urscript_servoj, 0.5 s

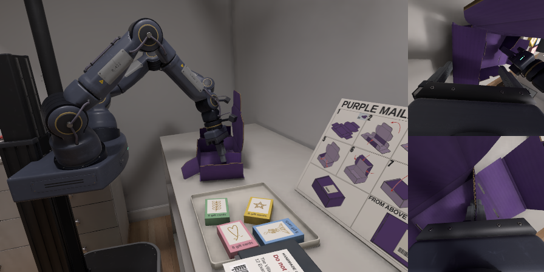R joints -24 58 -16 88 -31 37 76, 554 -117 39, 18 -18 -97, -60 -80 3, 2. L joints 14 55 25 77 -7 53 0, 561 78 106, -4 -56 -83, -10 -82 56, 110. Torso joints 510. Base. Camera 355 -976 387, 14 95 -28, 98 -17 -8
servoj([-0.4223, 1.0084, -0.2858, 1.5331, -0.5459, 0.6410, 1.3217]) # right
rq_move(250) # right
servoj([0.2458, 0.9541, 0.4304, 1.3475, -0.1299, 0.9262, -0.0018]) # left
rq_move(0) # left
set_torso([0.510])
set_base([0.000, 0.000, 0.0000])

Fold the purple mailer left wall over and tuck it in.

servoj([-0.4180, 1.0076, -0.2733, 1.5313, -0.5437, 0.6353, 1.3061]) # right
rq_move(255) # right
servoj([0.5046, 1.1538, 0.6587, 1.2249, 0.0844, 1.0567, -0.2839]) # left
rq_move(47) # left
set_torso([0.509])
set_base([0.000, 0.000, -0.0004])
